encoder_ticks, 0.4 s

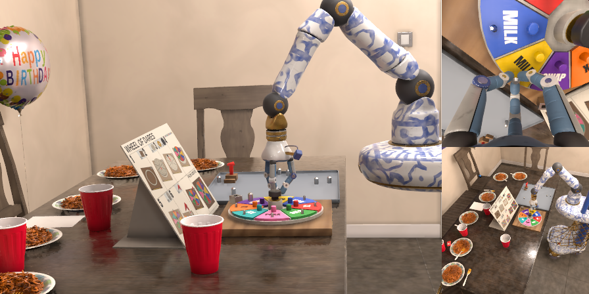R joints -19 39 2 111 -3 30 8, 467 154 826, 1 0 -100, 96 27 1, 8, tips 0 -11 146, 11 7 145, -11 6 146. Torso joints 539. Base. Camera 304 2194 1292, 16 -97 -16, -99 -15 -5
1832,2492,2072,3309,2017,2388,2133,8,0,-11,146,11,7,145,-11,6,146,539,0,0,2048

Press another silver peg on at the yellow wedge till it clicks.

1831,2499,2072,3309,2017,2382,2134,6,0,7,135,-11,-6,130,13,-6,128,538,0,0,2048
